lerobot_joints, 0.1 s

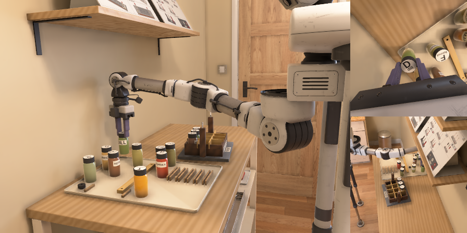R joints 44 100 -88 46 -83 99 -65, 876 -237 124, 0 1 -100, -92 38 1, 38. Torso joints 624. Base. Camera 249 817 422, 34 -92 -19, -94 -34 -4
{"j1.pos": 43.7, "j2.pos": 100.3, "j3.pos": -88.2, "j4.pos": 45.6, "j5.pos": -83.3, "j6.pos": 98.7, "j7.pos": -65.1, "grip.pos": 34, "t1.pos": 624.2, "forward.pos": 0.0, "left.pos": 0.0, "turn_left.pos": 0.0}

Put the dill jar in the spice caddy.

{"j1.pos": 47.2, "j2.pos": 102.7, "j3.pos": -86.9, "j4.pos": 47.6, "j5.pos": -82.1, "j6.pos": 101.0, "j7.pos": -66.1, "grip.pos": 25, "t1.pos": 624.2, "forward.pos": 0.0, "left.pos": 0.1, "turn_left.pos": 0.0}
